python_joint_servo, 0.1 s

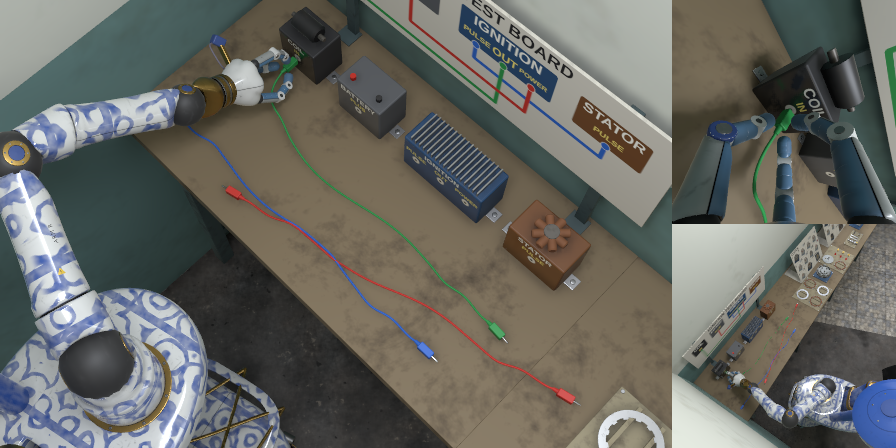R joints -62 67 -64 101 146 12 -24, 720 109 62, 84 -21 -50, 4 -90 43, 23, tips 0 -20 147, 16 9 146, -18 11 147. Torso joints 493. Camera 6 -545 1550, 30 24 -92, 53 -85 -5
arm.servo_j([-1.086, 1.165, -1.110, 1.755, 2.550, 0.211, -0.411])
arm.gripper.move(0.023)
arm.move_thumb(0.000, -0.020, 0.147)
arm.move_index(0.016, 0.009, 0.146)
arm.move_middle(-0.018, 0.011, 0.147)
torso.move(0.493)

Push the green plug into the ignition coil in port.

arm.servo_j([-1.122, 1.212, -1.160, 1.772, 2.507, 0.244, -0.313])
arm.gripper.move(0.025)
arm.move_thumb(0.000, -0.020, 0.146)
arm.move_index(0.017, 0.010, 0.147)
